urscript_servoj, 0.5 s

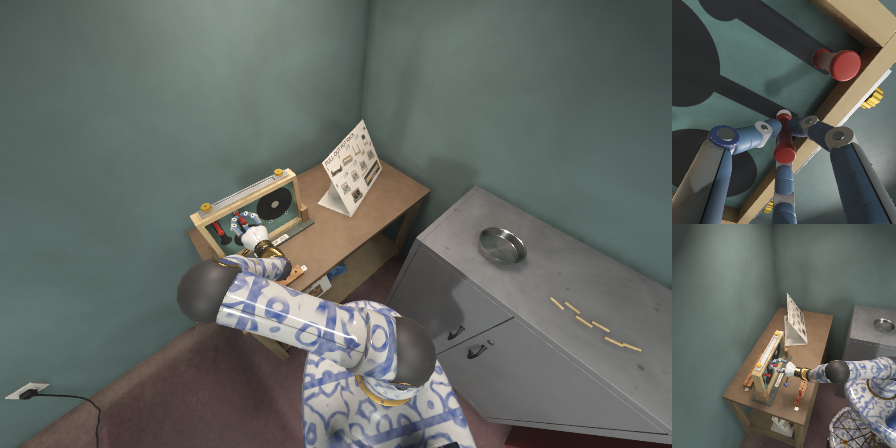R joints -69 64 -36 117 21 -75 28, 583 345 231, 89 46 2, -2 -1 100, 7, tips 0 -12 145, 10 6 146, -10 6 146. Torso joints 575. Base. Camera 14 134 833, 61 -14 -78, -22 -97 0
servoj([-1.2102, 1.1090, -0.6274, 2.0494, 0.3752, -1.3062, 0.4868])
rq_move(242)
set_thumb([0.000, -0.012, 0.145])
set_index([0.010, 0.006, 0.146])
set_middle([-0.010, 0.006, 0.146])
set_torso([0.575])
set_base([0.000, 0.000, 0.0000])

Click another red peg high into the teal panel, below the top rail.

servoj([-1.2098, 1.1277, -0.6414, 2.0136, 0.3753, -1.2792, 0.4959])
rq_move(217)
set_thumb([0.000, 0.010, 0.131])
set_index([-0.019, -0.011, 0.121])
set_middle([0.020, -0.010, 0.122])
set_torso([0.577])
